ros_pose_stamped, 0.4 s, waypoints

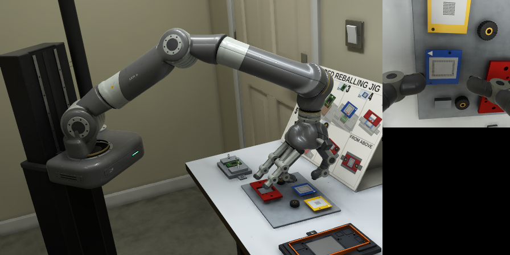R 723 131 47, -9 -8 -99, -72 -69 12, 48, tips 0 -36 157, 30 125 157, 0 35 160, -30 125 157. Base. Camera 1037 -916 644, -50 79 -35, 86 49 -13
pose: {position: {x: 0.7227, y: 0.1308, z: 0.0472}, orientation: {x: 0.918, y: -0.391, z: -0.027, w: 0.056}}
gripper: {position: 0.0476}
thumb: {thumb_x: 0.0000, thumb_y: -0.0363, thumb_z: 0.1574}
index: {index_x: 0.0303, index_y: 0.1249, index_z: 0.1567}
middle: {middle_x: 0.0000, middle_y: 0.0345, middle_z: 0.1599}
ring: {ring_x: -0.0303, ring_y: 0.1249, ring_z: 0.1567}
base: {forward: 0.0000, left: 0.0000, turn_left: 0.000}

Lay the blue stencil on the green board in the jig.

pose: {position: {x: 0.7224, y: 0.1310, z: 0.0155}, orientation: {x: 0.917, y: -0.395, z: -0.026, w: 0.056}}
gripper: {position: 0.0478}
thumb: {thumb_x: 0.0000, thumb_y: -0.0361, thumb_z: 0.1575}
index: {index_x: 0.0303, index_y: 0.1255, index_z: 0.1565}
middle: {middle_x: 0.0000, middle_y: 0.0341, middle_z: 0.1598}
ring: {ring_x: -0.0303, ring_y: 0.1255, ring_z: 0.1565}
